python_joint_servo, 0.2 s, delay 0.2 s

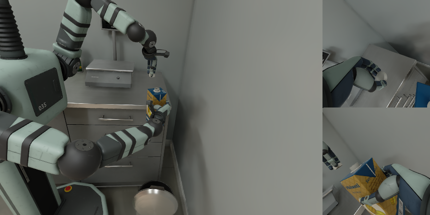R joints 76 8 81 71 -8 -20 -15, 499 225 1007, -51 86 -8, 86 51 1, 66, tips 12 -2 105, 17 76 106, 3 77 105, -11 77 102. L joints 160 2 9 106 60 -40 50, 451 335 1113, 0 0 -100, -3 -100 0, 24, tips 13 -19 105, 18 -56 105, 3 -56 105, -11 -50 103. Torso joints 724. Camera 545 -480 1395, -3 86 -50, 99 9 9
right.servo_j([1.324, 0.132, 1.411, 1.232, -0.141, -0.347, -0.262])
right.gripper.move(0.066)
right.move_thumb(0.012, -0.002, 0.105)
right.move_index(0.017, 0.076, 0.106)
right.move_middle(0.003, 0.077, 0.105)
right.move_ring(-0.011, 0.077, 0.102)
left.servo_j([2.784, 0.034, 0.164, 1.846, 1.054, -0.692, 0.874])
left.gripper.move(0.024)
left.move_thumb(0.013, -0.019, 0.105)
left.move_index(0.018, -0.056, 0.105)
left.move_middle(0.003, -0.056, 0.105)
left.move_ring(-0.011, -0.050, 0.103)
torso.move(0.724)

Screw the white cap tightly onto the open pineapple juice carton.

right.servo_j([1.326, 0.133, 1.412, 1.236, -0.142, -0.344, -0.261])
right.gripper.move(0.051)
right.move_thumb(0.015, 0.034, 0.103)
right.move_index(0.017, 0.055, 0.104)
right.move_middle(0.003, 0.066, 0.104)
right.move_ring(-0.010, 0.071, 0.103)
left.servo_j([2.616, -0.208, 0.206, 1.533, 1.185, -1.011, 0.935])
left.gripper.move(0.010)
left.move_thumb(0.013, -0.025, 0.104)
left.move_index(0.018, -0.053, 0.105)
left.move_middle(0.003, -0.055, 0.105)
